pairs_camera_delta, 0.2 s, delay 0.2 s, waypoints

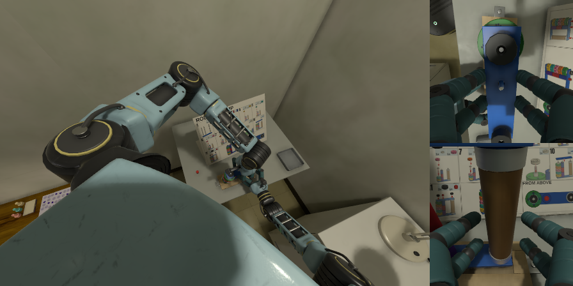R 178 141 755, -34 -71 61, 94 -30 18, 45, tips 19 -31 131, 19 30 131, -19 31 131, -19 -31 131. L 117 123 654, -6 39 92, -37 -86 34, 29, tips 18 22 130, 19 -23 130, -19 -23 131, -19 22 130. Base. Head 39 58. Camera 786, 0 -53 -85

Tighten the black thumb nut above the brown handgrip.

R: position x=+1 y=+0 z=+0 grip=-1 thumb thumb_x=+0 thumb_y=+1 thumb_z=-1 index index_x=+0 index_y=+1 index_z=+0 middle middle_x=+0 middle_y=+0 middle_z=-1 ring ring_x=+0 ring_y=+0 ring_z=-1 | L: position x=+0 y=-6 z=-8 rotation rx=-0.6 ry=+0.4 rz=-0.3 grip=-15 thumb thumb_x=+0 thumb_y=-27 thumb_z=-13 index index_x=+0 index_y=+42 index_z=-26 middle middle_x=+0 middle_y=+42 middle_z=-26 ring ring_x=+0 ring_y=-42 ring_z=-25 | base forward=+0 left=+0 turn_left=+0.0 | head pan=-0.1 tilt=+0.0
